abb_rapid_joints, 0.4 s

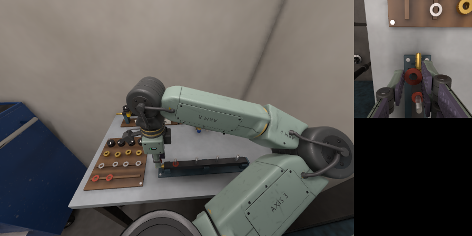R joints 83 104 -54 140 -53 100 -11, 469 -30 95, 0 1 -100, 97 -23 0, 22. Torso joints 587. Base. Camera 237 -26 468, 73 -23 -64, -30 -95 0
MoveAbsJ [83.0,103.7,-53.7,140.1,-52.8,100.1,-11.2], vmax, fine, tool0;
g_MoveTo 22.5;
Set_torso [586.5];
Set_base [0.0,0.0,0.0];

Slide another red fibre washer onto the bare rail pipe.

MoveAbsJ [102.7,105.0,-54.4,136.8,-53.1,101.1,-33.8], vmax, fine, tool0;
g_MoveTo 20.7;
Set_base [-0.1,0.1,0.0];
